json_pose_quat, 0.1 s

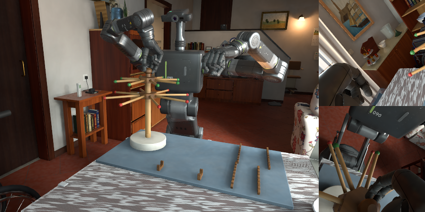R 423 -64 382, 24 -10 -97, -90 36 -26, 31, tips 15 24 124, 24 70 126, 6 71 126, -10 40 61, -21 40 55. L 522 220 382, 30 -30 -91, -64 64 -42, 7, tips 17 -31 106, 18 -63 108, 7 -43 74, -10 -40 66, -21 -39 60. Base. Camera 1423 279 476, -93 -27 -24, -28 96 1
{"right": {"position": [0.423, -0.064, 0.382], "rotation": [0.073, -0.555, 0.821, -0.110], "gripper": 0.031, "thumb": [0.015, 0.024, 0.124], "index": [0.024, 0.070, 0.126], "middle": [0.006, 0.071, 0.126], "ring": [-0.010, 0.040, 0.061], "little": [-0.021, 0.040, 0.055]}, "left": {"position": [0.522, 0.220, 0.382], "rotation": [0.083, -0.376, 0.901, -0.200], "gripper": 0.007, "thumb": [0.017, -0.031, 0.106], "index": [0.018, -0.063, 0.108], "middle": [0.007, -0.043, 0.074], "ring": [-0.010, -0.040, 0.066], "little": [-0.021, -0.039, 0.060]}, "base": [0.000, 0.000, 0.000]}

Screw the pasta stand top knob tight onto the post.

{"right": {"position": [0.422, -0.063, 0.382], "rotation": [0.040, -0.312, 0.941, -0.126], "gripper": 0.016, "thumb": [0.016, 0.036, 0.121], "index": [0.023, 0.064, 0.124], "middle": [0.007, 0.064, 0.124], "ring": [-0.010, 0.041, 0.058], "little": [-0.021, 0.040, 0.053]}, "left": {"position": [0.522, 0.220, 0.383], "index": [0.018, -0.062, 0.108], "middle": [0.006, -0.043, 0.074], "little": [-0.021, -0.039, 0.059]}}
